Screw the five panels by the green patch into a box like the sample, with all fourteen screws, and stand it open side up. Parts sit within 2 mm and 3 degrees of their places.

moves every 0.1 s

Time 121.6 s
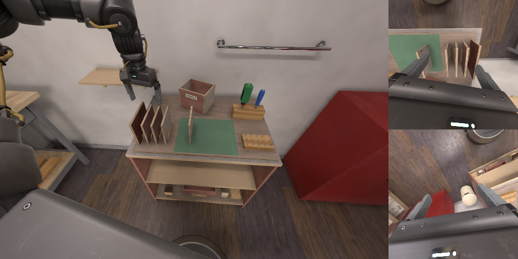C547 R644577274500600500405500530110e641494213 L452580369500600500405500530110e406499330

hold
R500498500 L500498500
R500494500e500494500 L500494500e500494500
R500487500e500487500 L500487500e500487500
R500480499e500480500 L500480500e500480500
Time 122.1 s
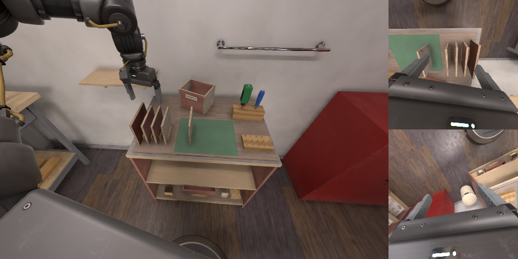C547 R644576274500600500405500530110e641494213 L452580369500600500405500530110e406499329

R500476499e499477500 L500476499e500477499
R500472500e498475499 L500472499e500475499
R500475500e499476500 L500475500e500477499
R500477500e500478500 L500477501e500478500
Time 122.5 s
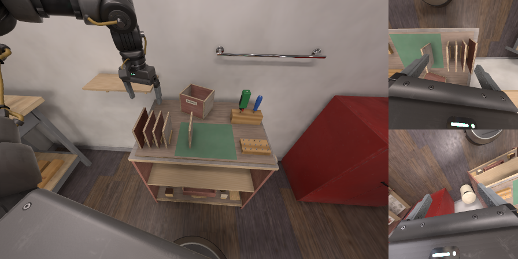C547 R644575274500600500405500530110e641493213 L453578369500600500405500530110e406498329

R499479500e500479500 L499480500e500479500
R500478500e500479500 L500478500e500478500
R500477500e500477500 L500477500e500478500
R500478500e500478500 L500477500e500478500
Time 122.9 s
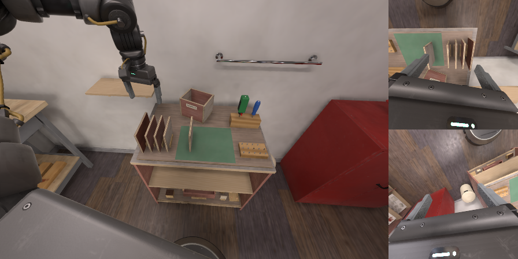C547 R644575274500600500405500530110e641493213 L453578369500600500405500531110e406498329

R499480500e500479500 L500480499e500479500
R500480500e500479500 L500480500e500479500
R500479500e500479500 L500480500e500479500
R500478500e500479500 L500478500e500479500
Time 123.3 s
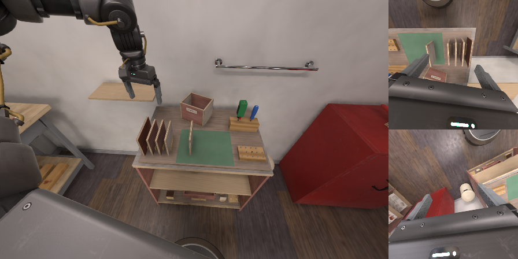C547 R644575274500600500405500530110e641493213 L453578369500600500405500530110e406498329

R500479499e500479500 L500479500e500479500
R500480499e501479500 L500479500e500479500
R500480500e501479500 L500481500e500479501
R500483500e502481501 L500483500e499480501
